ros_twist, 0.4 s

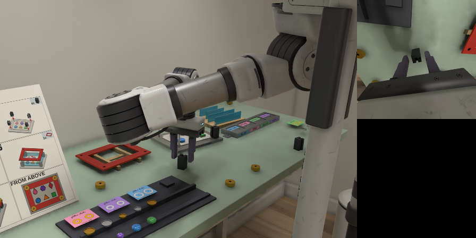R 581 -47 40, 0 0 -100, 96 27 0, 42. Base. Camera -99 740 499, 63 -71 -32, -74 -67 3

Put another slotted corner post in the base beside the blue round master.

twist: {linear: {x: 0.000, y: 0.000, z: -0.015}, angular: {x: 0.02, y: 0.01, z: 0.00}}
gripper: {position: 0.012}
cmd_vel: {linear: {x: 0.000, y: 0.000}, angular: {z: 0.000}}
